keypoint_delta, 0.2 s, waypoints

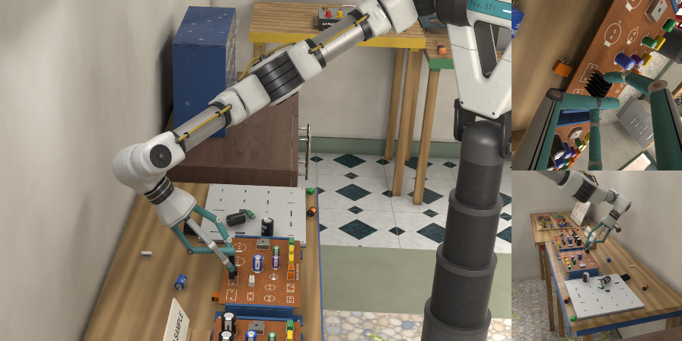R -41 960 1446, 64 77 -4, 77 -64 -4, 37, tips 0 29 180, 21 6 202, -22 9 203. Base. Camera 1033, 1 45 89, 100 -2 0

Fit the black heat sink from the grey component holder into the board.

R502503502508493499485513498t500500500i483499496m519497496
